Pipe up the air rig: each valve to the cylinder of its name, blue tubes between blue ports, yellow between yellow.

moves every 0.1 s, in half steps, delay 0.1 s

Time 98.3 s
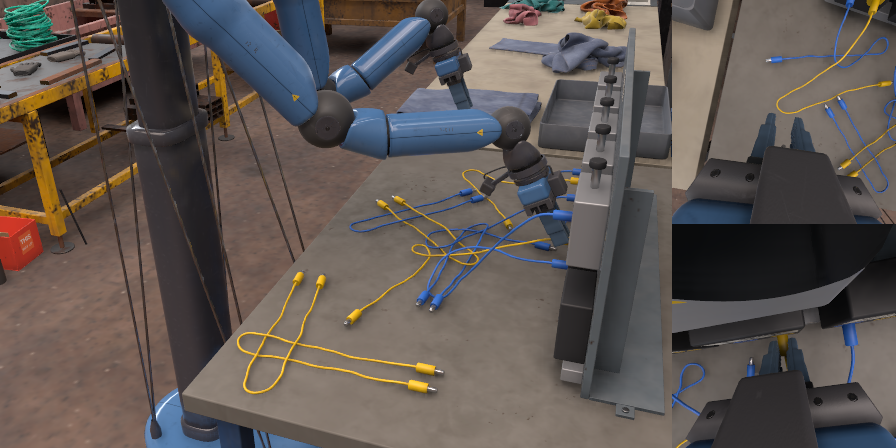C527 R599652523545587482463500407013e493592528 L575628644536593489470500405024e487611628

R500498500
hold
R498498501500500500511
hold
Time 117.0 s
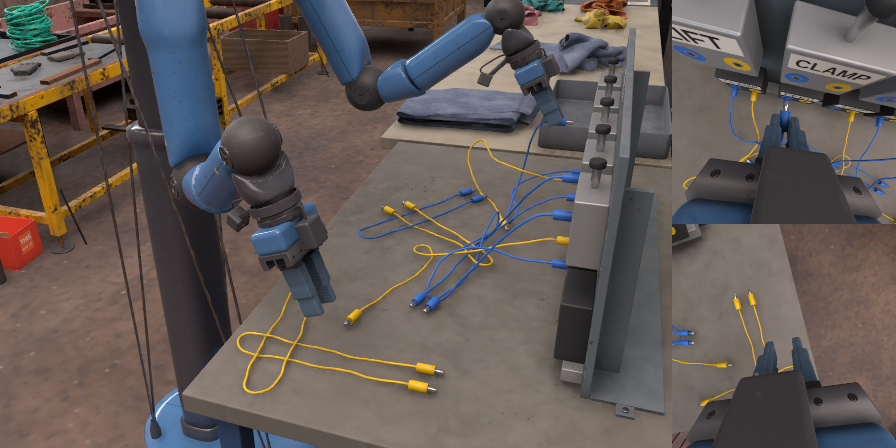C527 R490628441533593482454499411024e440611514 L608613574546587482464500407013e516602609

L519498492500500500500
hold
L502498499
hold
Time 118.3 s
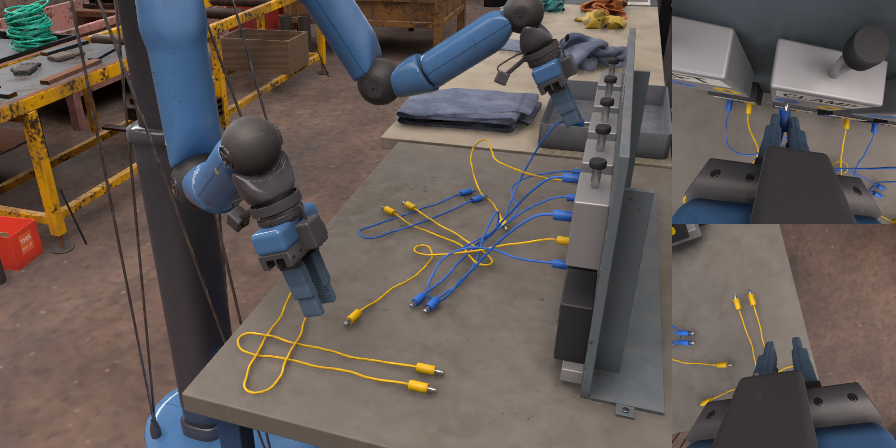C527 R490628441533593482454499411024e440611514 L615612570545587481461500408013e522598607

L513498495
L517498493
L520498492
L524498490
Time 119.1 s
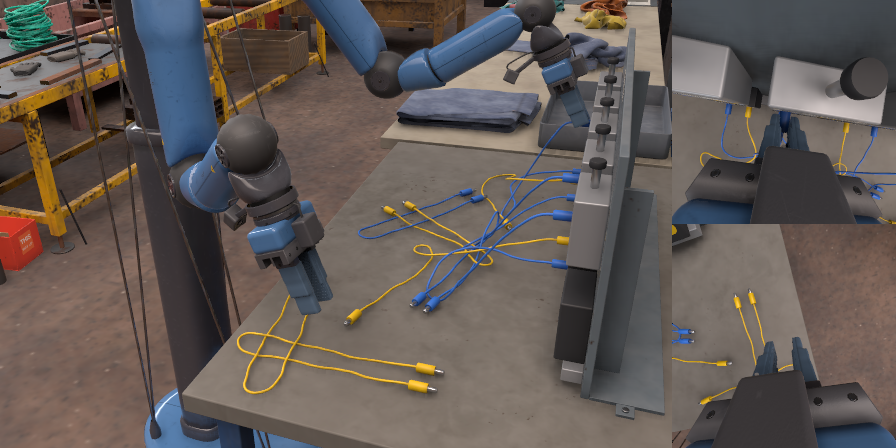C527 R489627442534593482454500411024e440611515 L617612569543589482462500408013e526595605

L519498492
L511498495
L504498498
L500498500498502494500
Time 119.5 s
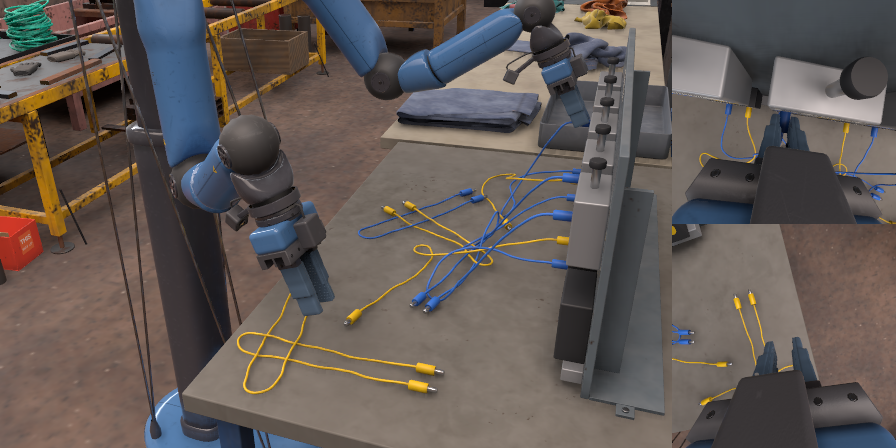C527 R490628441533593482454499411024e440611515 L617612569544588482462500408013e525595605

L497498499
hold
L499498498
hold
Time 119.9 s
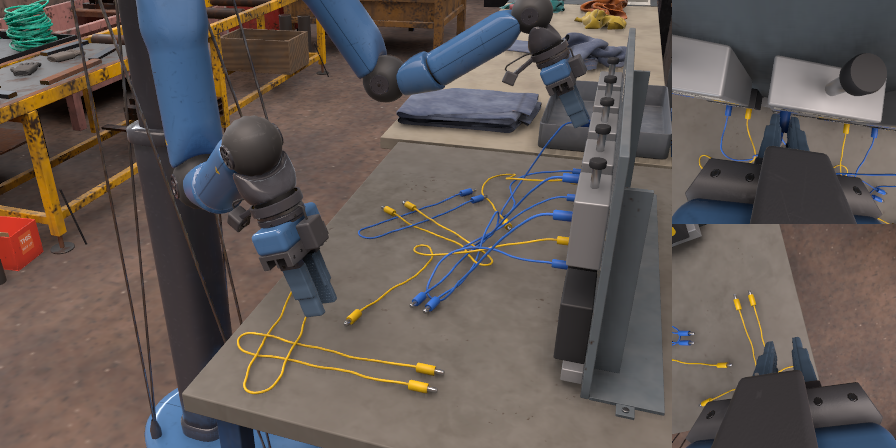C527 R491628441533593482454499411024e440611514 L617612569545587481461500408013e524597606

L499498498499500498511
hold
hold
hold
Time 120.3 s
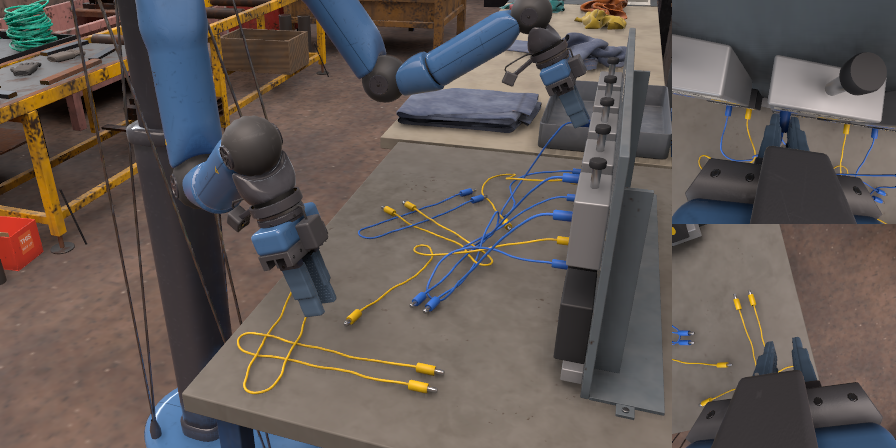C527 R490628441533593482454499411024e440611514 L617612569546587481462500408013e524597606

hold
hold
L499500503
L493496505
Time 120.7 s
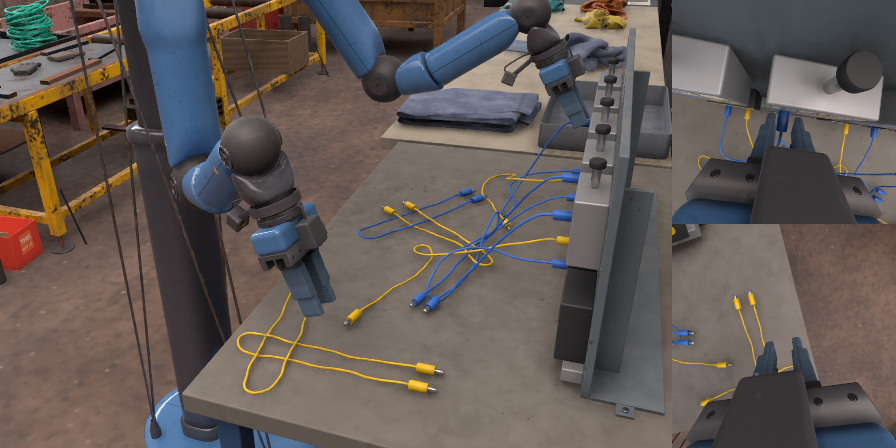C527 R490628441533593482454499411024e440611514 L617612569546587481461500408024e523597606

L483492507
L470490512501496502500
L457492517502490504500
L446502520500478504500
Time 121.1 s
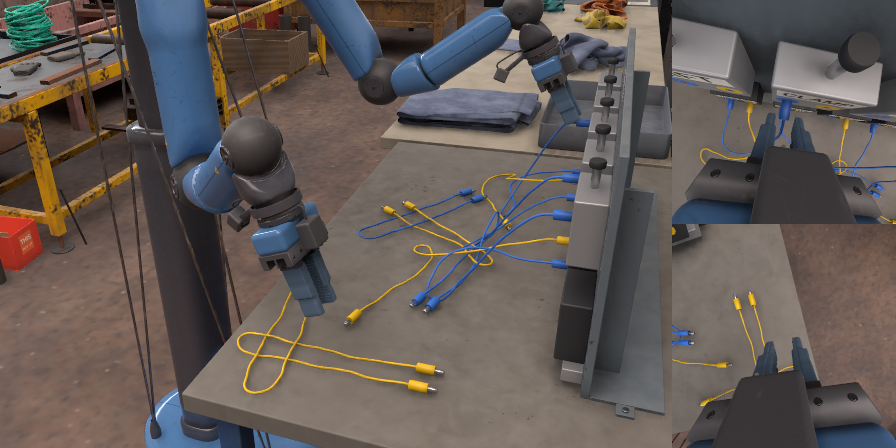C527 R490628441533593482454499411024e440611514 L612610571545587482463500407024e521598607

L438516523499466509500
L436528522498458512500
L436536522498450512500
L436542522496448512500
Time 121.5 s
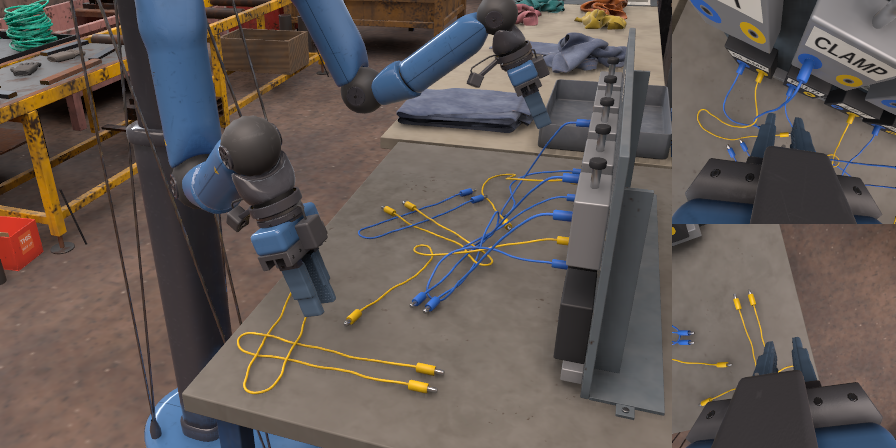C527 R490628441533593482454499411024e440611514 L597616577542590496496497400024e510604608

L437542521496448512500
L439544521496446510500
L440544518494446511500
L442544517492446512500
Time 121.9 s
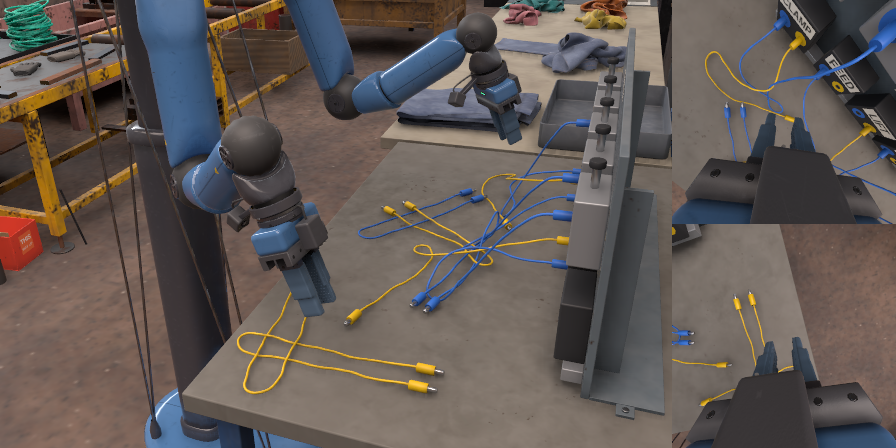C527 R490628441533593482454499411024e440611514 L583626581534594508537494407024e501608611

L444546516491448510500
L444546516490448508500
L445544514490446506503
L445544514490446506500
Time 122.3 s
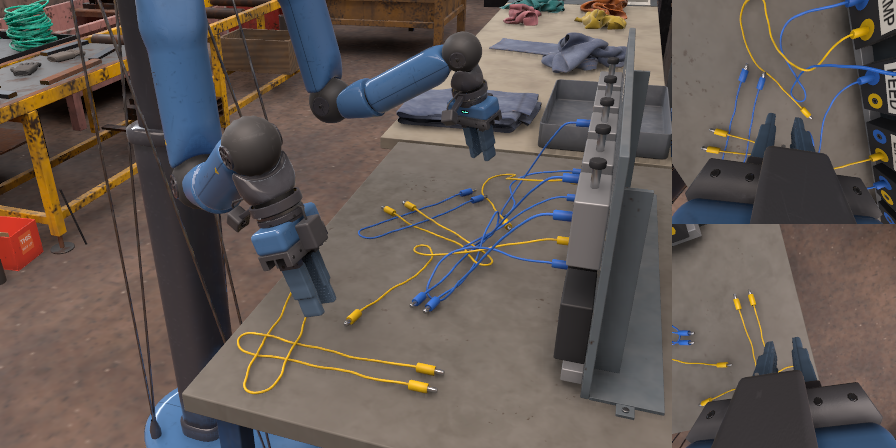C527 R490628441533593482454499411024e440611514 L572635584524596512567492427024e495610613

L445544514492446506500
L445542514492446506500
L445538514492448506500
L444536512492448506500
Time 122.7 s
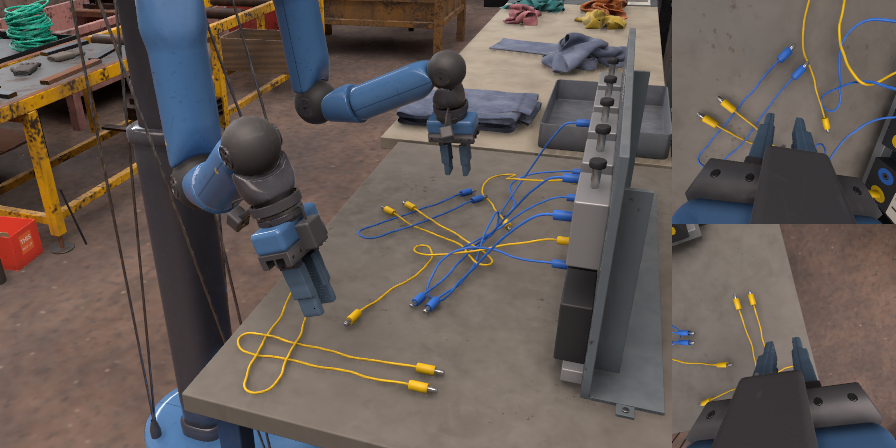C527 R490628441533593482454499411024e440611514 L560644587515598514592491461027e487611618

L446534511492446506500
L446532511492446507500
L449530512494446507500
L453526511494450507500
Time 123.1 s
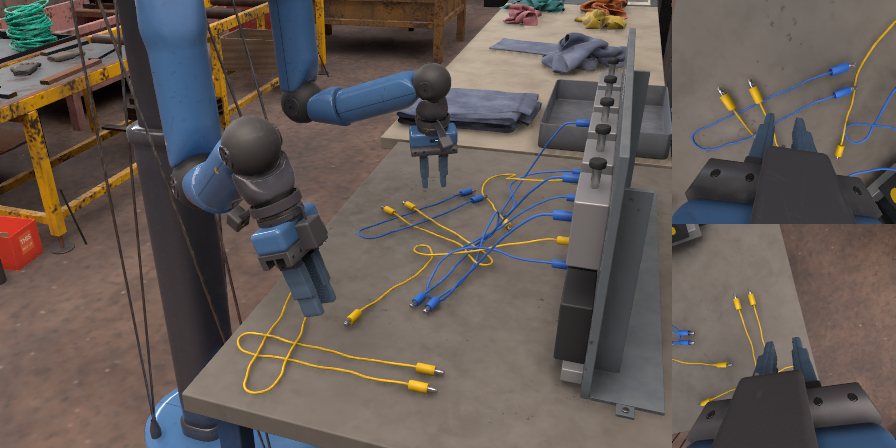C527 R490628441533593482454499411024e440611514 L547652590505599512600495502027e479612623

L458522509494456507500
L470514506495468504500
L482508503497482503500
L492504501499492503500
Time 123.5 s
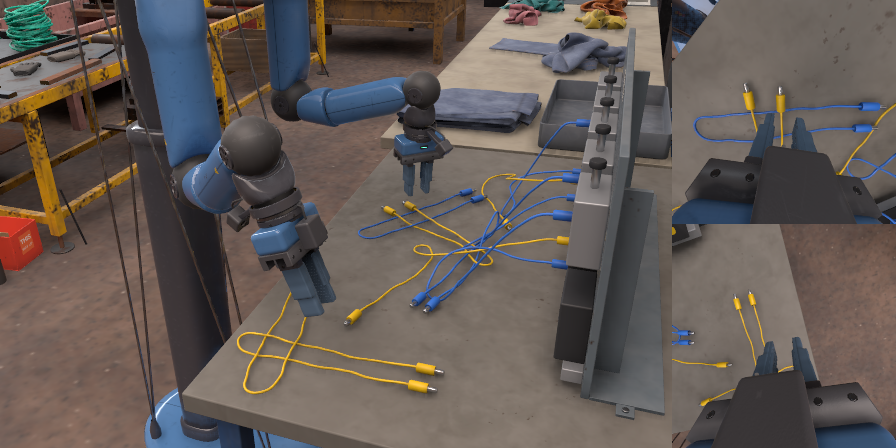C527 R490628441533593482454499411024e440611514 L539656591498600508595499531027e473612626

hold
hold
hold
L497506503504500500500
L493514509510498503500
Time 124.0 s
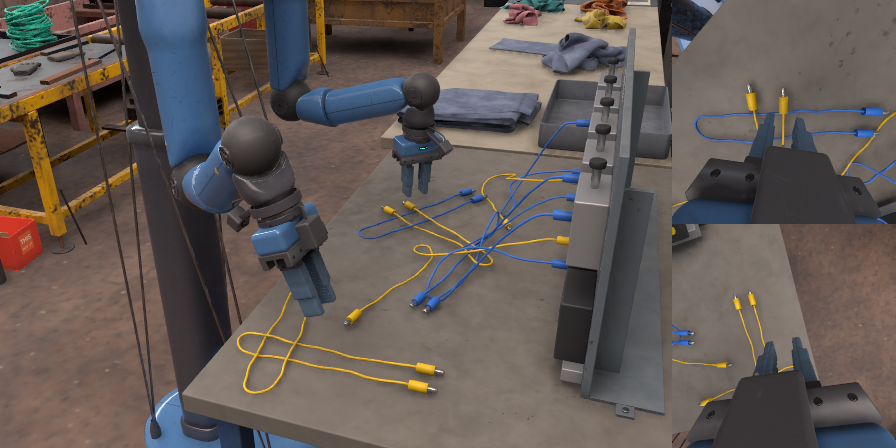C527 R490628441533593482454499411024e440611514 L539657591497600508594500533027e472612626

L491524515518498506500
L490530517523500508500
L493530514522500506500
L497528508518498506500
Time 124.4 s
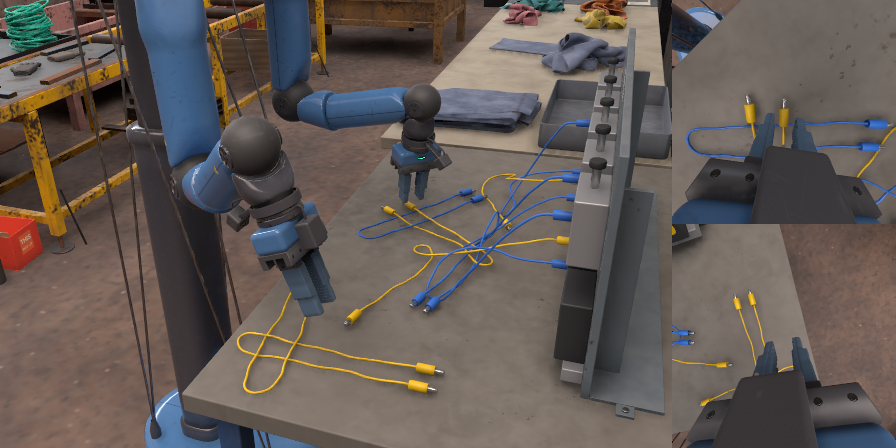C527 R490628441533593482454499411024e440611514 L537662594493598520594500534027e474612626

L500520500513500505500
L504512494508500503500
L505506491
L503504492500500500473
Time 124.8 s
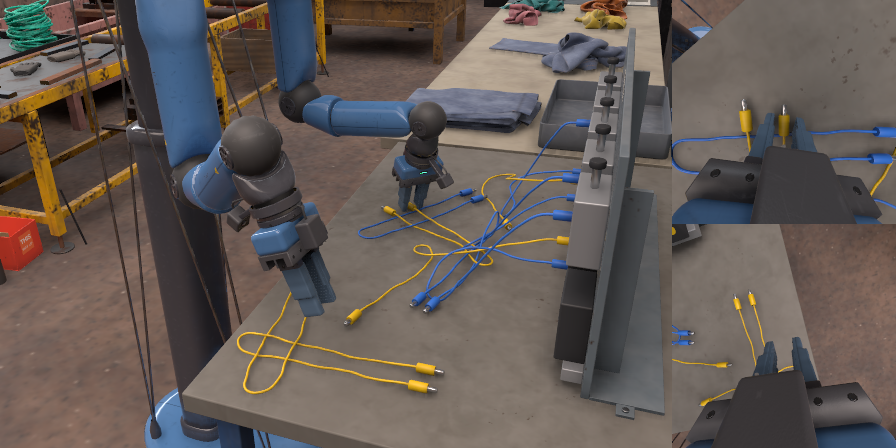C527 R490628441533593482454499411024e440611515 L537666595489595531594500534027e478612623

L502504495
hold
hold
hold
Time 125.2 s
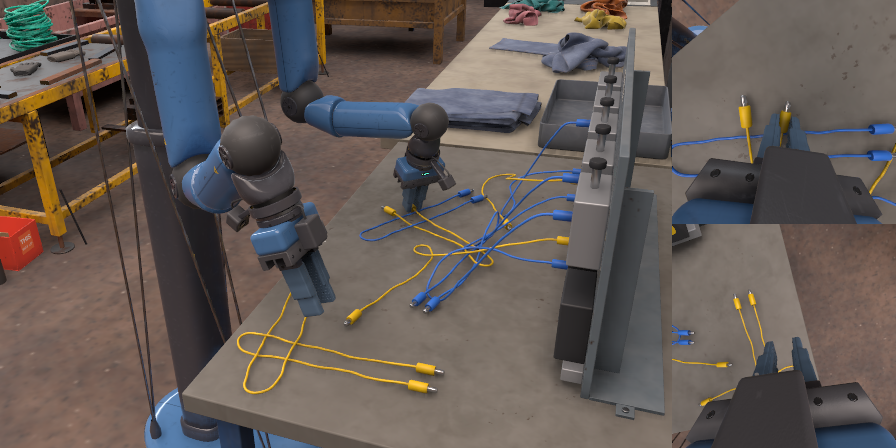C527 R490628441533593482454499411024e440611515 L538666594489594531594499534014e479612622

hold
hold
L499498498496500500500
L502488495490502497500
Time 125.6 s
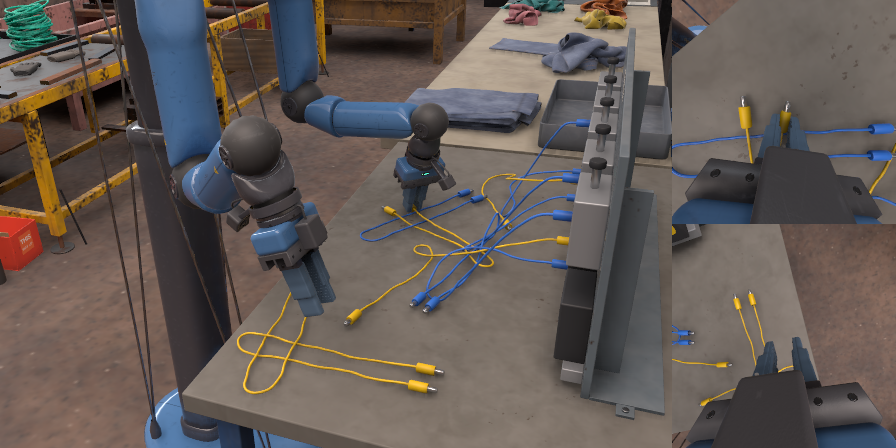C527 R490628441533593482454499411024e440611515 L538666594490595531594499534013e479612622

L508474493485508495500
L514464488484514493500
L528464484486526493500
L539468480491538493500
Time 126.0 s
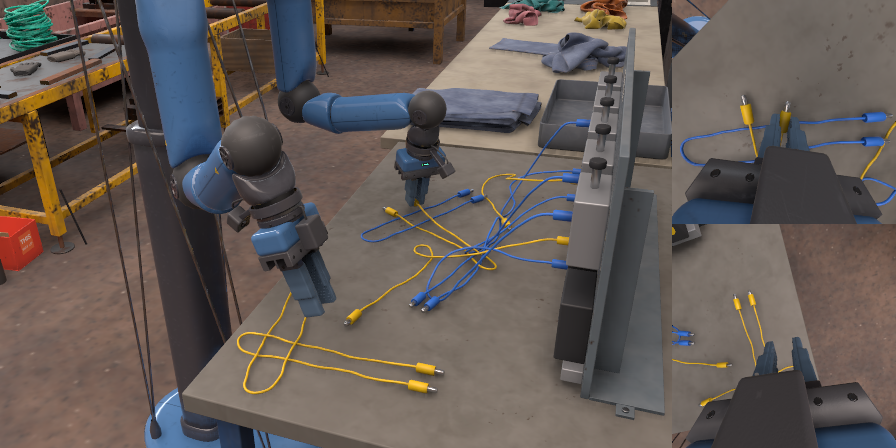C527 R490628441533593482454499411024e440611514 L540660591496598521596499526013e477612623

L548470476495546493500
L554470474500552494500
L554466474503554497500
L554462474504556498500
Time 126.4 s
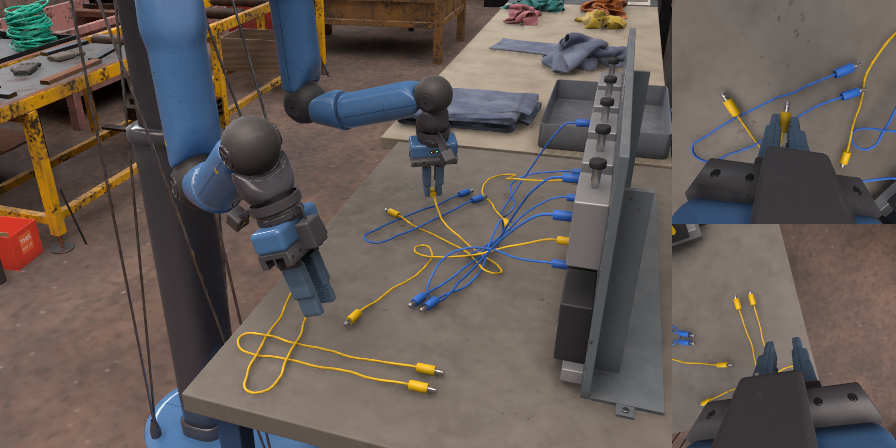C527 R490628441533593482454499411024e440611514 L550654587506598518600495495013e481612621

L554460474506556498500
L554458474507554497500
L555456471507554497500
L555456471506554500500
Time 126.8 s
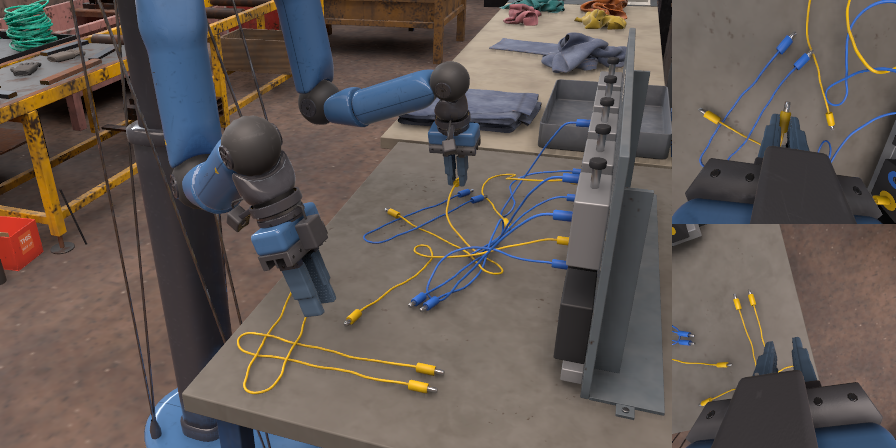C527 R490628441533593482454499411024e440611514 L562646581515597518588495454013e490611614

L555454471506554500500
L555454471507554497500
L553462472507554495500
L551476472507554495500
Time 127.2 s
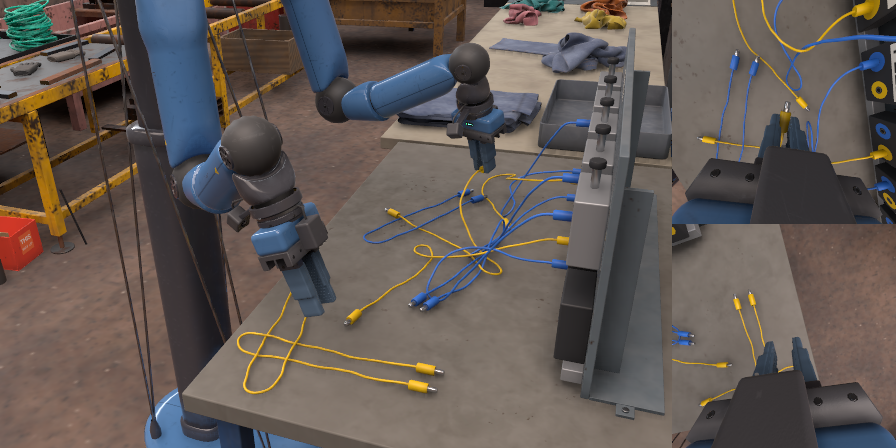C527 R490628441533593482454499411024e440611514 L574636574523596515562498421013e499608608

L550500475505556496500
L547522477503556497500
L543538478502554495500
L542550481500554496500
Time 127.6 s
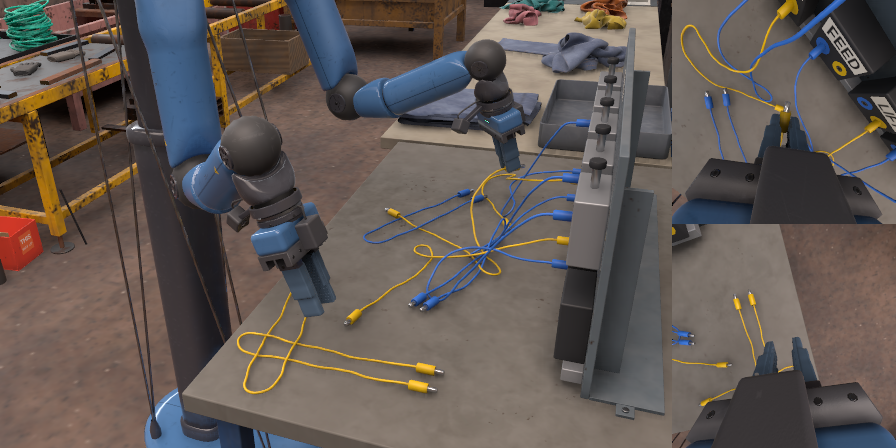C527 R490628441533593482454499411024e440611514 L587636567531595506518500402013e505605606

L539556480500554496500
L539554480498554496500
L541546479498548496500
L542536481498536496500
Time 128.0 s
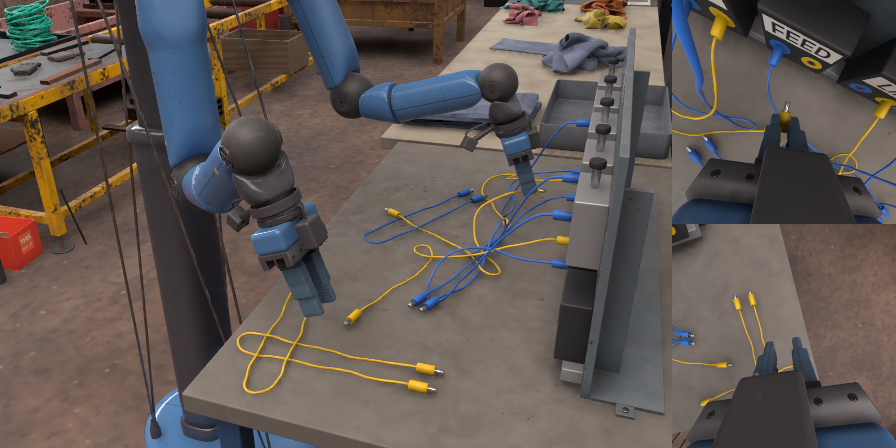C527 R490628441533593482454499411024e440611514 L595647564533594494482501402013e507605606

L540522481498524496500
L536510483499512498500
L528504489
L517500493
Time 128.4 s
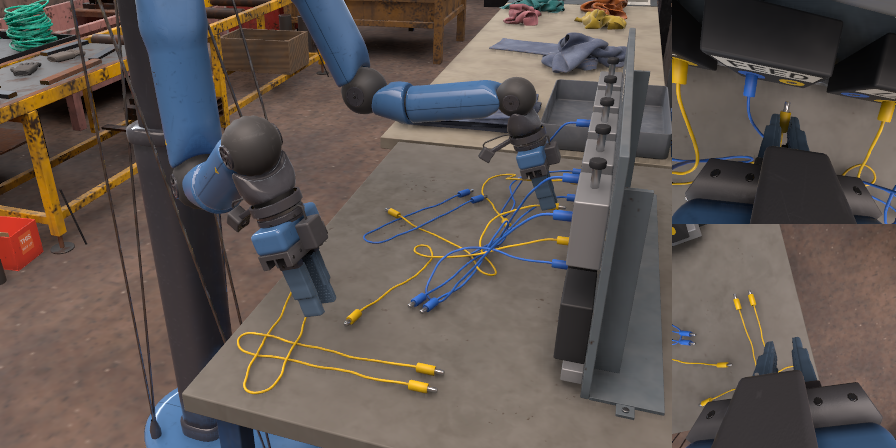C527 R490628441533593482454499411024e440611514 L605652559533593487462501407013e515601604

L507498497
hold
hold
L506498498500502500500
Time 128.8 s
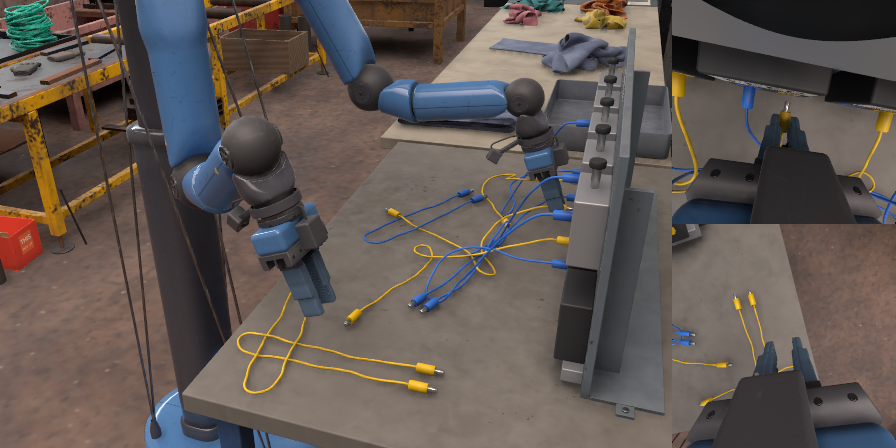C527 R490628441533593482454499411024e440611514 L606652558534593487463501407013e516600603

L511496495499504503500
L513496495
R500500500 L510498494
L508500494
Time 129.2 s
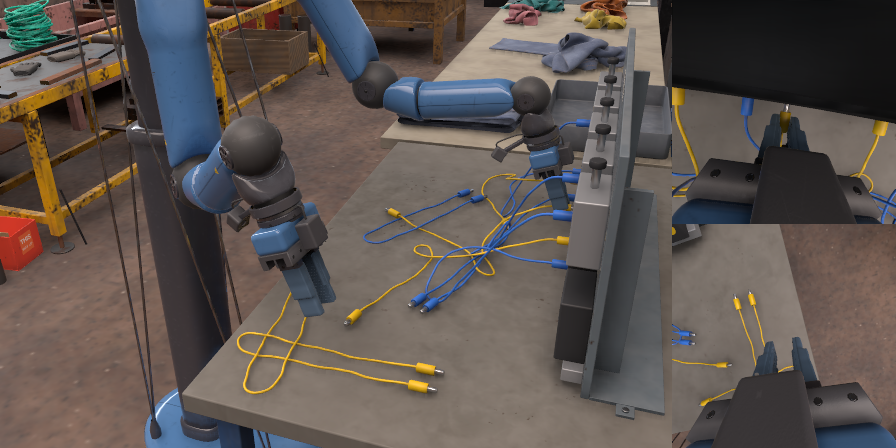C527 R490628441533593482454499411024e440611514 L609652557532594486461500408013e518599602

L511498495
L515498494
L519498492
L520498490
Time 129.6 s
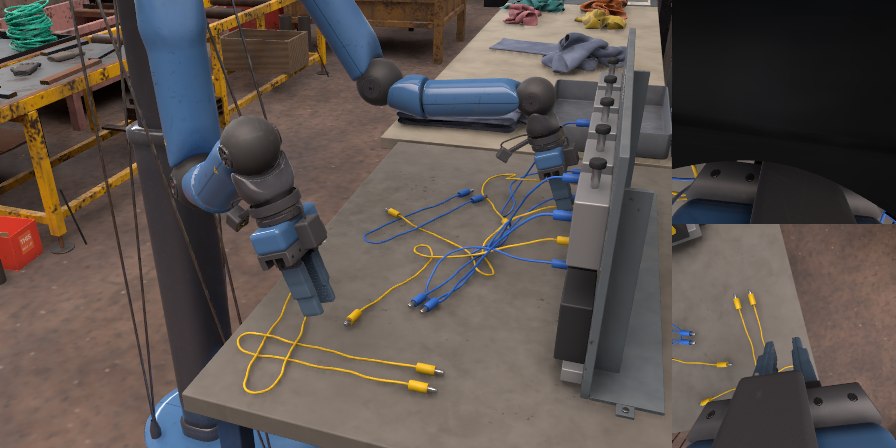C527 R490628441533593482454499411024e440611515 L611652557532594486461500408013e521597601

L523498488
L530498488
L530498488
L530498488
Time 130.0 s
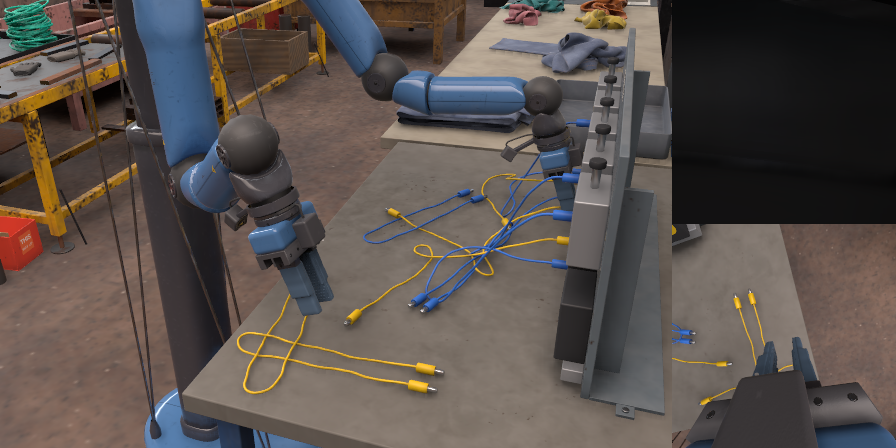C527 R490628441533593482454499411024e440611515 L612652556530595487461500408013e524594600

L528498489
L520498492
L511498495
L506498498
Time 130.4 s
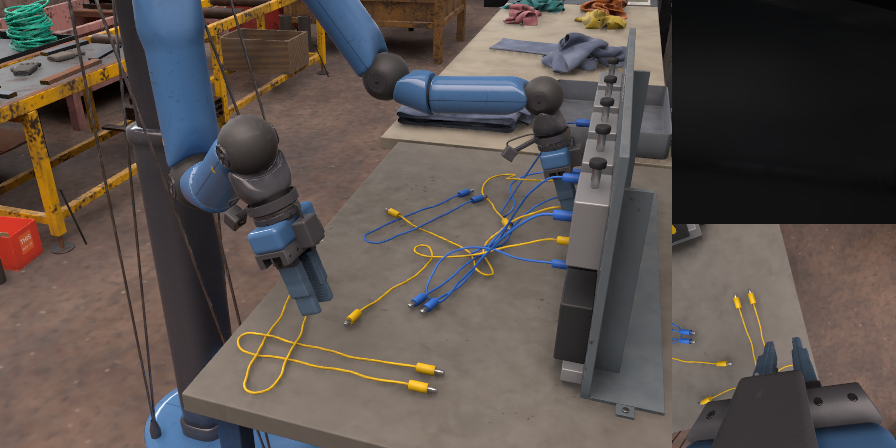C527 R490628441533593482454499411024e440612515 L612652556530595487461500408013e524595600

L499498498
L499498498
hold
L499498498499502498500
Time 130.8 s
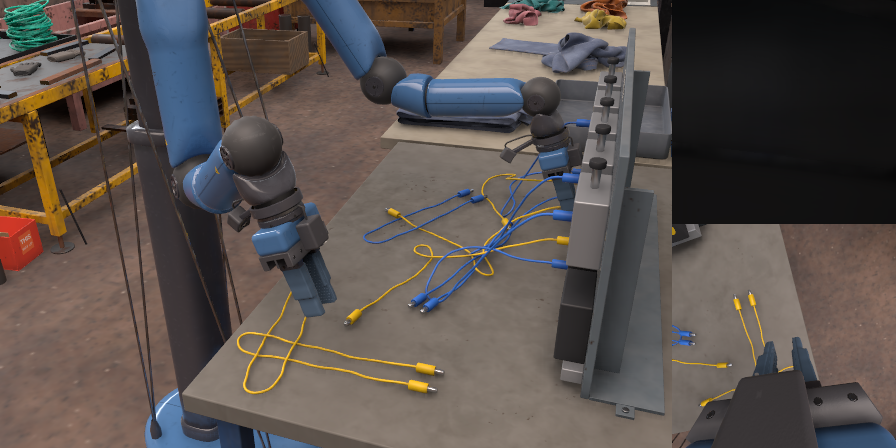C527 R491628441533593482454499411024e440611514 L612652556532594487461500408013e522596600

hold
L499498498500500500511
hold
hold
hold
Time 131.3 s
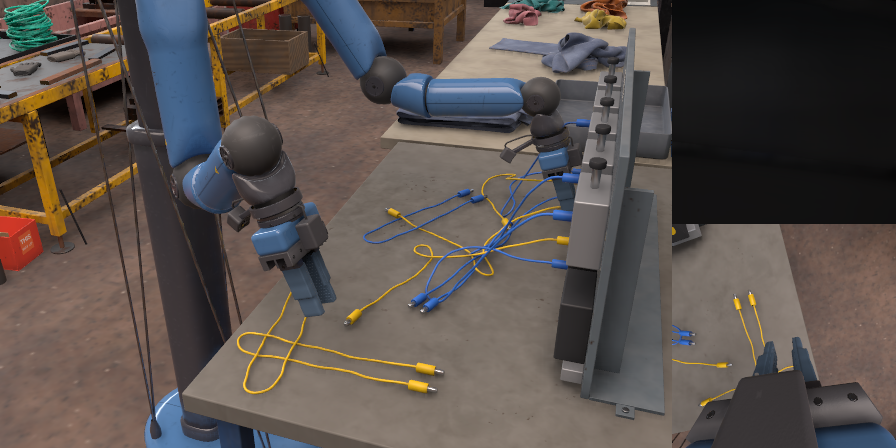C527 R490628441533593482454499411024e440611515 L612652556532594487461500408016e522596600

hold
L493498505
L486492508499502498500
L472482511499504498500
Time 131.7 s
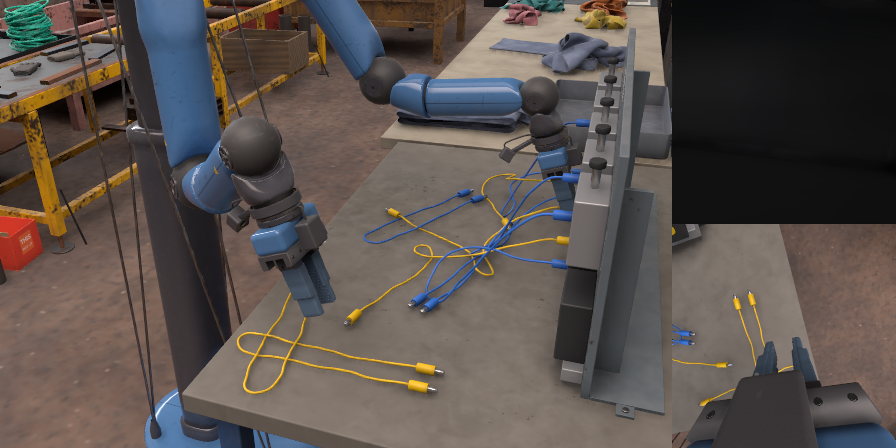C527 R490628441533593482454499411024e440611515 L611651556532594486461500408024e520597601

L460470514500508500500
L451456518499518498500
L447444519498530496500
L446440520496540495500
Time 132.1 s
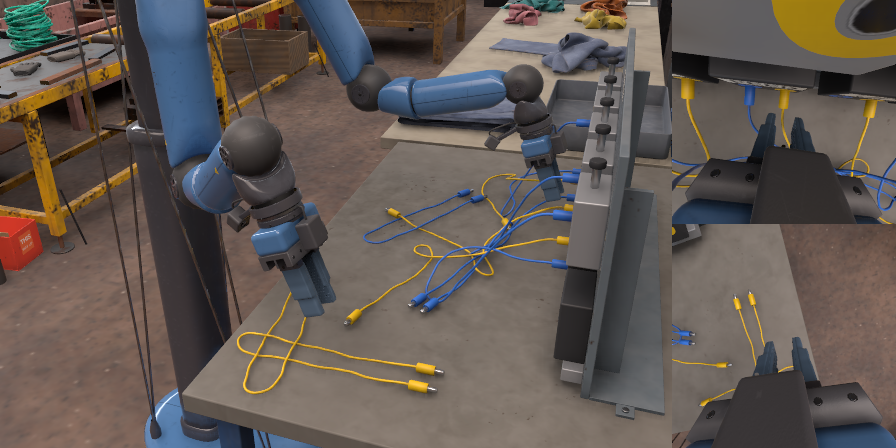C527 R490628441533593482454499411024e440611515 L603645559532593483454500411024e514602605

L446444522496546495500
L450464525496550495500
L455488527494552496500
L458514530494552496500
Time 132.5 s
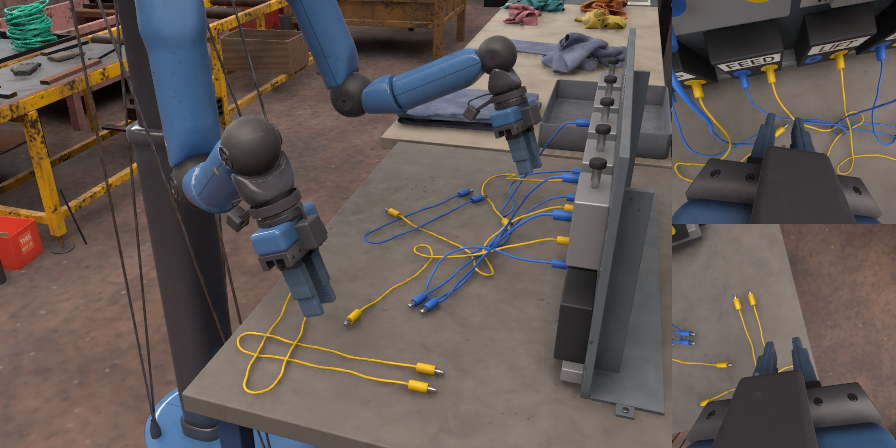C527 R490628441533593482454499411024e440611514 L591634564528591470427500432024e506606611

L462530533494552496500
L462536535492552497500
L464538534493550499500
L476544525493542499500
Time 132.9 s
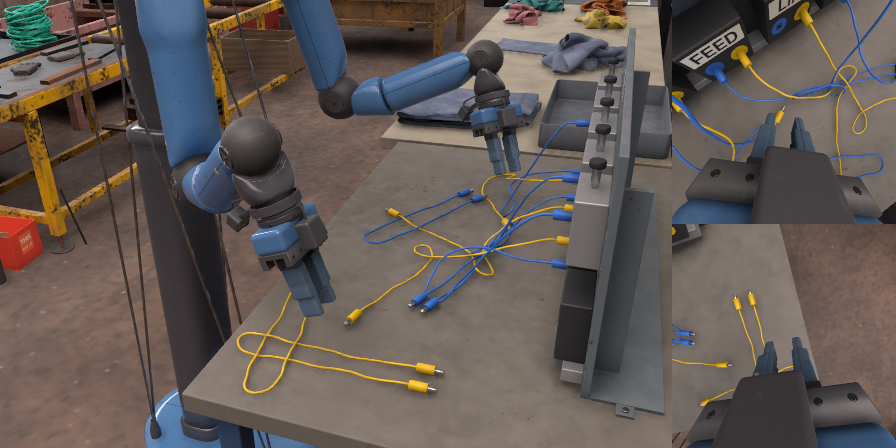C527 R490628441533593482454499411024e440611514 L582639571516589456406500466024e499609618

L491550515495532498500
L512552504497522499500
L527552493500510500500
L526542489
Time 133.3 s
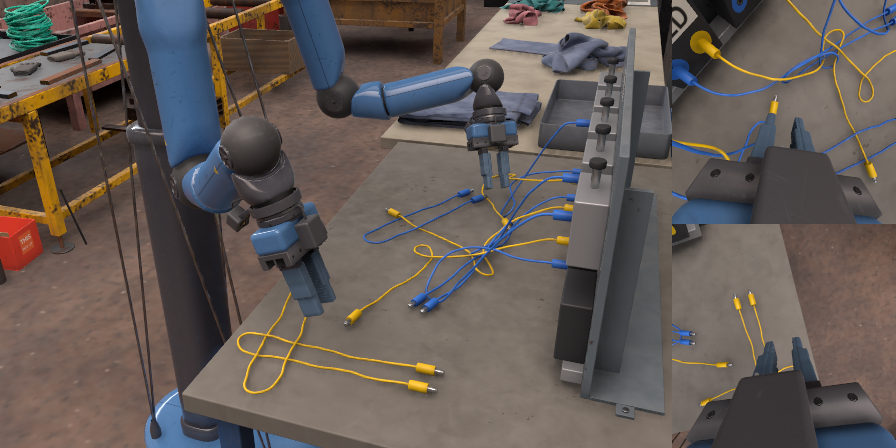C527 R490628441533593482454499411024e440611515 L580650575505586450400500491024e500609619

L519526492500500500500
L510510498
hold
hold
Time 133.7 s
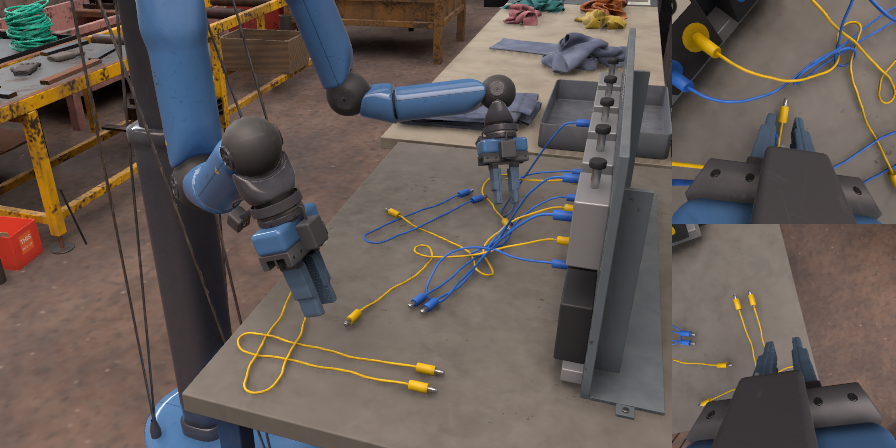C527 R490628441533593482454499411024e440611515 L585656573504586450400500493024e504608618

hold
L498506494
L497514488502500499500
L497524482
